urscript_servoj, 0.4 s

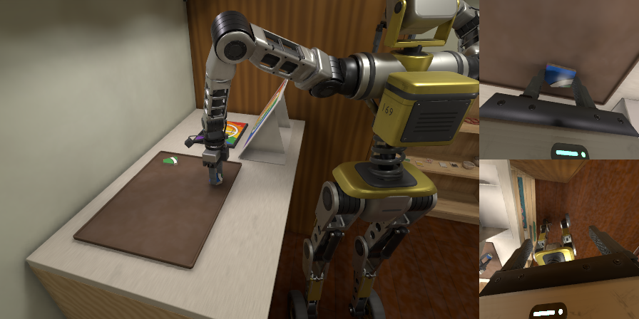R joints 109 34 -65 110 -60 116 -93, 321 -117 1258, 0 0 -100, 0 -100 0, 110. L joints 38 124 -103 116 -82 28 54, 77 539 892, 0 0 -100, 95 -32 0, 53. Torso joints 485. Base. Camera -667 501 1441, 84 -5 -54, -6 -100 0
servoj([1.9103, 0.5863, -1.1396, 1.9189, -1.0431, 2.0179, -1.6196]) # right
rq_move(0) # right
servoj([0.6614, 2.1673, -1.7900, 2.0176, -1.4282, 0.4836, 0.9466]) # left
rq_move(132) # left
set_torso([0.485])
set_base([0.000, 0.000, 0.0000])

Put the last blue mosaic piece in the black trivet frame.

servoj([0.6655, 2.2232, -1.7555, 2.0450, -1.3853, 0.5270, 0.9026]) # left
rq_move(151) # left
set_base([0.000, 0.000, -0.0001])
